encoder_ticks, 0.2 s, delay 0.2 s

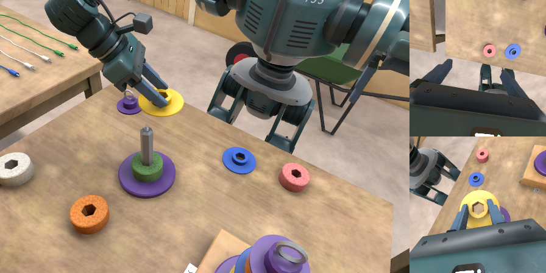R joints 100 42 -99 85 -40 84 -85, 445 -119 221, -39 56 -73, 83 56 -1, 42. L joints -10 119 36 127 -53 91 -131, 303 280 304, 0 0 -100, 0 -100 0, 110. Torso joints 385. Base. Camera 814 147 567, -65 -27 -71, -50 86 14
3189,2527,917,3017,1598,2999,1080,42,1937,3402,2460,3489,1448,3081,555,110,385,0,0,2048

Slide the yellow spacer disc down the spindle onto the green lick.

3157,2412,918,2791,1598,3080,983,32,1937,3401,2460,3490,1447,3081,556,110,385,0,0,2048
